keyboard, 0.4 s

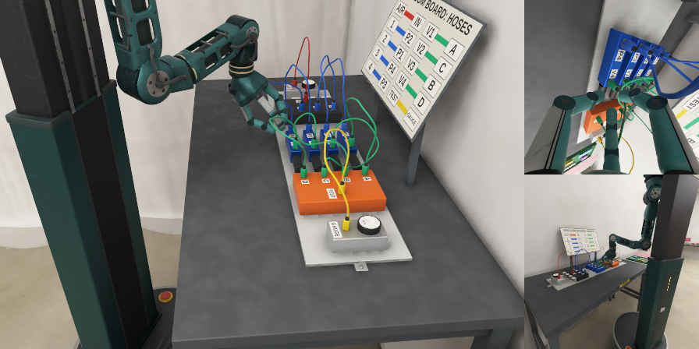R 37 537 1066, 61 79 -12, 77 -62 -14, 25, tips 0 -21 153, 18 11 153, -18 11 153. Base. Camera 647, 0 54 84, 100 0 0

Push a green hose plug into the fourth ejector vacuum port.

> a66 f5 s12 z34 thumb 0 -20 0 index 17 9 0 middle -17 10 0
